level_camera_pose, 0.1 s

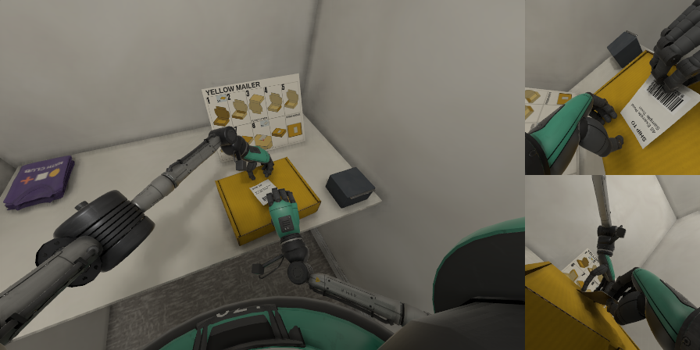R 35 517 335, -11 49 86, -23 -86 46, 0, tips 16 44 120, 21 58 123, 4 60 124, -13 60 122, -27 62 109. L -7 541 454, 0 100 -1, -93 0 -38, 34, tips 15 -22 124, 21 -71 125, 4 -71 125, -12 -72 122, -27 -73 109. Base. Head -11 49. Camera 626, 0 76 64, 100 0 0
R509629334489549586477414546000t500500500i500500500m500500500r500500500l500500500 L498635363500600499407500462034t500500500i500500500m500500500r500500500l500500500 B500500500 E500500

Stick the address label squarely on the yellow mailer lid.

Rt500503500i500497500m500498500r500498500l500499500 L498636363500600499407499462035m500499501l500501500
